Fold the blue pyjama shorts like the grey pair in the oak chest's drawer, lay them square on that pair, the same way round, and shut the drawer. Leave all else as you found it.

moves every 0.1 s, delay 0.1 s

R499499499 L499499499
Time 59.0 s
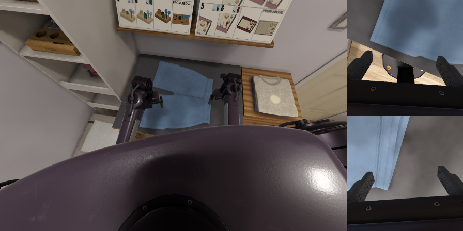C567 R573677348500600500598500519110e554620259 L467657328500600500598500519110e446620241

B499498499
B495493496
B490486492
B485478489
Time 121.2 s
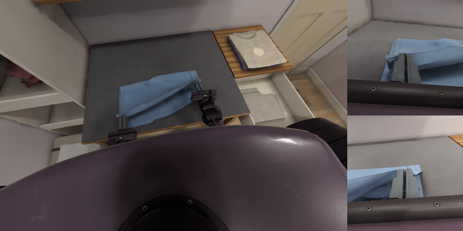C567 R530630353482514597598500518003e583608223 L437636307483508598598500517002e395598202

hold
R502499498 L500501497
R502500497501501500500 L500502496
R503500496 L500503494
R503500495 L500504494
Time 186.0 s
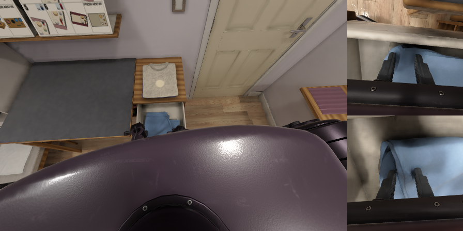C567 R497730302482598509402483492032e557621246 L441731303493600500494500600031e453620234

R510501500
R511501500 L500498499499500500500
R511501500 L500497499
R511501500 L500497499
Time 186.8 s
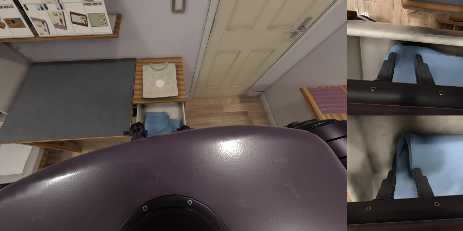C567 R505728303483598510402483492032e562620243 L441727303493600500494499600031e452620230

R502474501502500498500e509497488 L500475501502500500500
R501472501502501499500 L499473500502500500500
R500473502502501498500 L500474501502500500500
R499474502502500498500 L499475502503500501500
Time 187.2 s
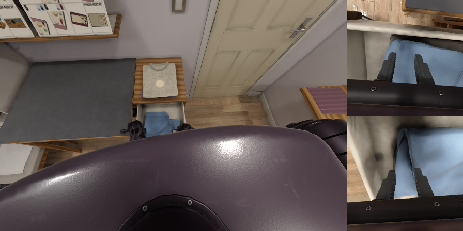C567 R505717304485598513401486492032e567619239 L441716304493600503494496600031e452620223

R497475502502500498500 L497475503504500501500
R496475503503500498500 L496475502505500500500
R495475503503501498500 L495475502505500500500
R494476503502501498500 L494476502504500501500
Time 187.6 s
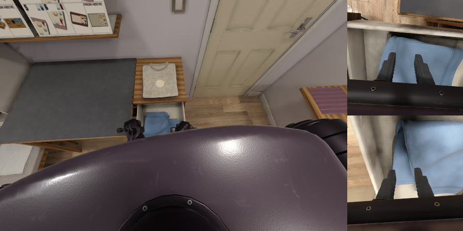C567 R504706305488598517401490492032e571617239 L439704305493599510494489599031e452619217

R493477503502500498500e501501504 L494477502504500501500
R493479503502500498500 L494479503504500500500
R493480502502500498500 L495480502503500500500
R495485502 L496485501502500500500
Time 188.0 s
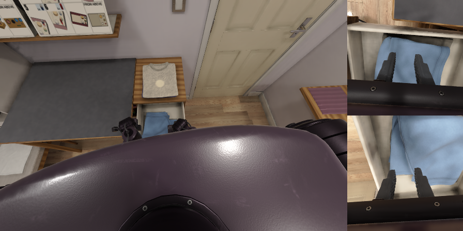C567 R501696307491598520401493492032e573617241 L437695307492598516494484598031e451619213

R498493501 L499493500
hold
hold
hold
R500499501500504500500
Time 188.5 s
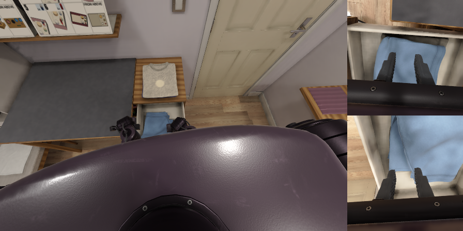C567 R500694307492598520401493492032e573617242 L436693307492598516494483598031e450619212

R501498503499509500500 L500500498499500500497
R502498504499511500500 L501500498
R502498504499512500500 L501500499499500500500
R502498504499513501500 L501500498499500500500
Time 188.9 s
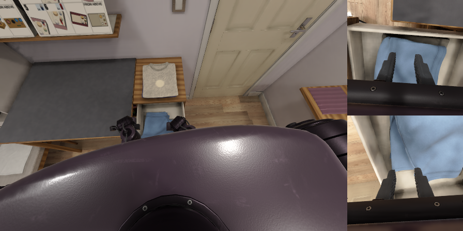C567 R501694309494598520400493505032e571618242 L437693307492599515494484599028e450619213

R502498505499514501503 L501500498499500500495
R502498505498514500500 L502500497498500500500
R502497506498515500500 L502500498498500500500
R503497507499516500500 L501500498498500500500
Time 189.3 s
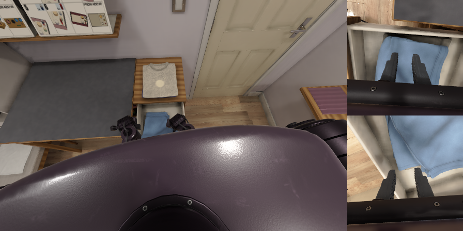C567 R502693312497598518404492526035e568619243 L437693306492599513494487599023e448619214

R503497507499516500500 L501500498498500500495
R502497506498517500500 L502500498
R503497506498517501500 L502499498499500500497
R503497507498517501500e487502502 L502499498498500500500
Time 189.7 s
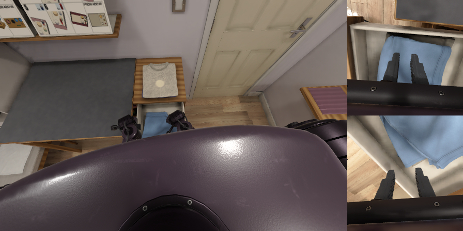C567 R503692315501599516414493550035e564620244 L438694306492599511494489599015e447619214

R502497506498517500503e487502505 L501500498498500500500
R502497507499517500500e489502507 L501501498498500500500
R503497506499517500500 L502500498498500500495
R503497507498518500500 L502499498498500500500
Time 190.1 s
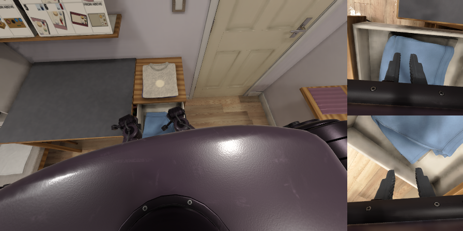C567 R504691318504599513430494571037e559621246 L438694305492599507494492600011e446620215

R502497506498517500500 L502500498
R502497506498517500500 L502500498498500499500
R502497506498516501500 L502500497498500499497
R502497506499516501500 L502500498499500500500
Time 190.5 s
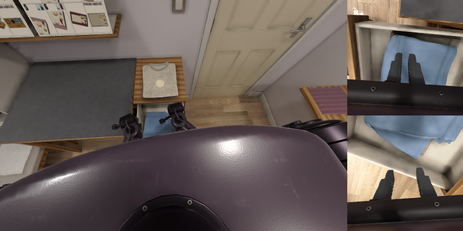C567 R505690321506599508451496587038e555621250 L439694305493600504494495600005e445620216

R503497505499515500500 L502500498499500500500
R502497505498514500500 L501499498498500500500
R502497505498514500500 L501499498498500500495
R502497505499513500500 L501500498
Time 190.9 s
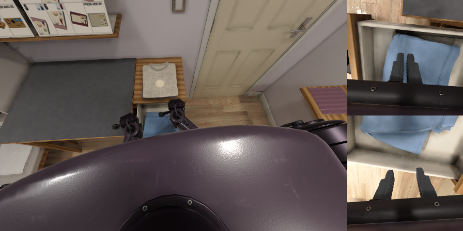C567 R506689324507600504473498596038e552621253 L440694304493600502494498600000e444620217

R502498504499512500500 L502500498499500500500
R501498503499511500500
R501498503499510500500 L501500499499500500500
L501500498
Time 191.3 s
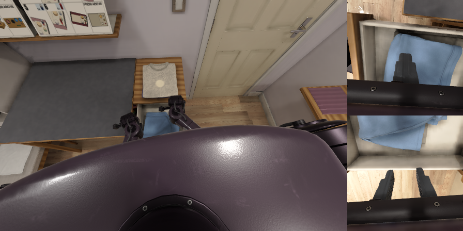C567 R506688326508600501490500600038e550621255 L440694304493600501494499600000e444620218

R501499500500502500500
hold
hold
hold
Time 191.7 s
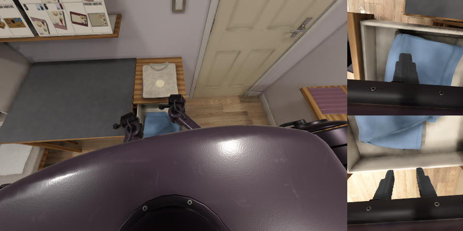C567 R506688326508600500494500600038e550621255 L440694303493600500494500600000e444620218

hold
R500501499 L500501500
R500507499e496507500 L500507500e498507502
R500515499e497516500 L500514499e498516501
R500521499e498521500 L500521499e500521501
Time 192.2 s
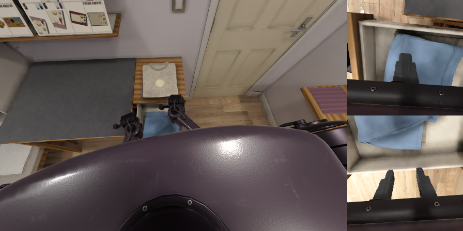C567 R506689326507600500494500600038e549621255 L440695303493600500494500600000e443620218

R500525500e496521499 L501525499e503521502
R501524499e496520499 L501524499e503521503
R501520499e498520499 L501520499e500520502
R500519499e499520500 L500519499e499520502
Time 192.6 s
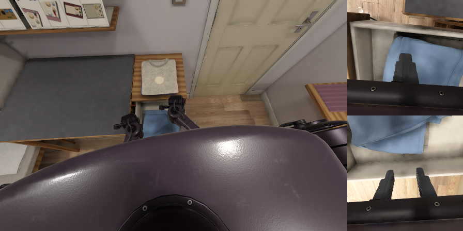C567 R507690326507600500494500600038e548621255 L440696303493600500494500600000e444620218

R500519499e499520500 L500519499e500520502
R500518499e500520500 L500518499e500520502
R500518499e499520500 L500519499e500520502
R500516499e500520501 L500517499e498520501
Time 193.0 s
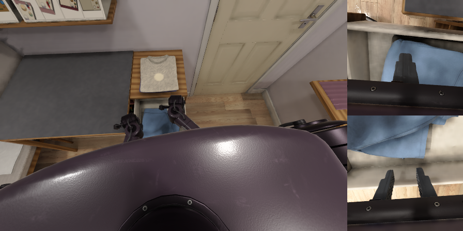C567 R506690326507600500494500600038e548621255 L440696303493600500494500600000e444620218

R500510500e503518502 L501510499e495518500
R501503500
hold
L500500499
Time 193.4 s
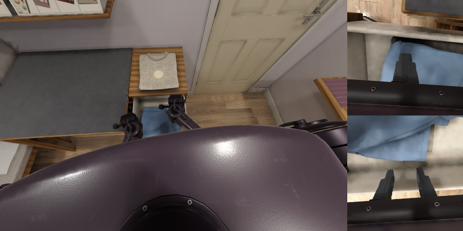C567 R506688326508600500494500600038e550621255 L440694303493600500494500600000e443620217

hold
hold
L500501500
L501503500500500501500
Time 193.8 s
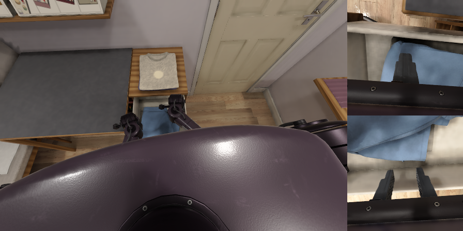C567 R506688326508600500494500600038e550621255 L440695303493600500494500600000e443620218

L502504500
L501504499500500502500
L501504499
L501505499500500502500
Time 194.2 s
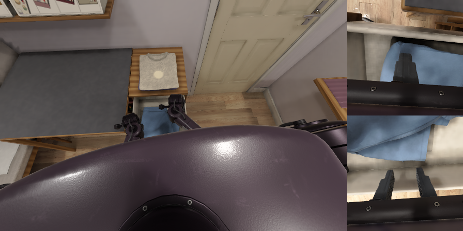C567 R506688326508600500494500600038e549621255 L441697303491600500494500600000e443620218

L501505500
L501505500500500502500
L501505500
L501505500500500501500
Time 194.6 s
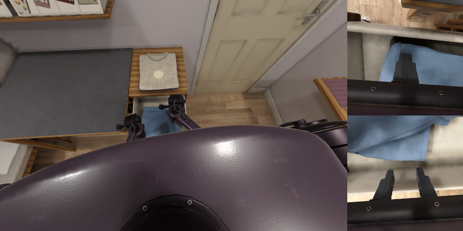C567 R506688326508600500494500600038e549621255 L441699304488599500494500600000e442620220

L501505499500500501500
L501505499500500502500
L501504499
L500505499
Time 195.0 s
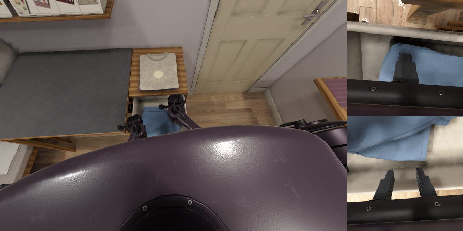C567 R506688326508600500494500600038e549621255 L441702304486599499494500600000e442621221

L501505499
L501505500
L501505500
L501505499
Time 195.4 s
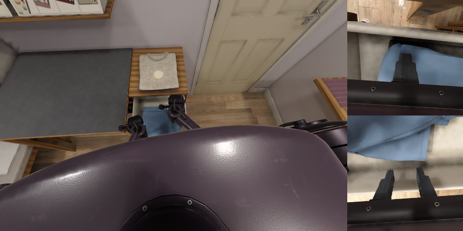C567 R506688326508600500494500600038e549621255 L442704304486599499494500600000e444621221

L500505499
L500505499
L500505500
L500505500
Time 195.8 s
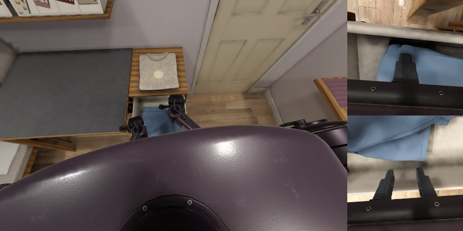C567 R506688326508600500494500600038e549621255 L441707304486599499494500600000e445621222

L501505499
L501505499
L500505499
L500505499
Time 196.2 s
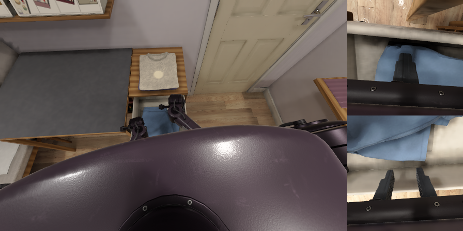C567 R506688326508600500494500600038e549621255 L442709304486599499494500600000e446621223

L500505499
L500505500
L501506499
L501506499
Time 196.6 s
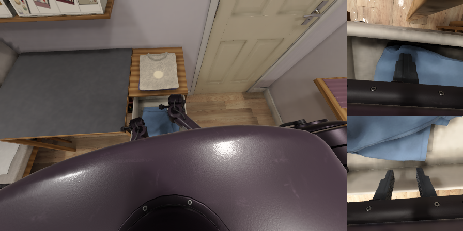C567 R506688326508600500494500600038e549621255 L442712304486599499494500600000e447621224

L500505499
L500505499
L500499499
hold
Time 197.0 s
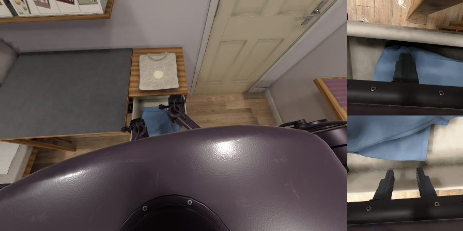C567 R506688327508600500494500600038e549621256 L442712304486599499494500600000e447621224

hold
hold
hold
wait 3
Re505500499 L499500499
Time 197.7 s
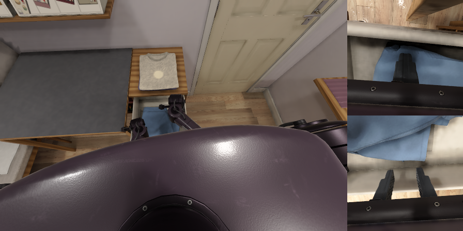C567 R506688326508600500494500600038e549621255 L442712304486599499494500600000e447621224

hold
Re507500498
hold
R500501500e504500498
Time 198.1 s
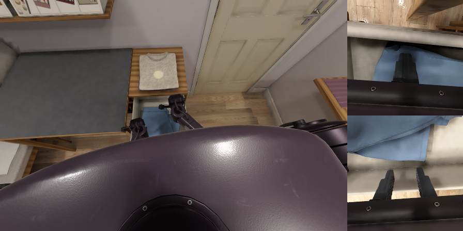C567 R506688326508600500494500600038e552621255 L441712304486599499494500600000e447621224

R499504503500500501500 L500501499
R500509506
R499512507500500502500 L500500499
R499514508500500502500
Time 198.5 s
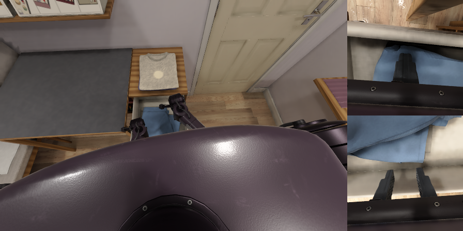C567 R506692329506600500494500600038e550621255 L441712304486599499494500600000e447621224

R499515508500500502500
R500516507500500502500
R500517505501500502500
R499518504501499503500
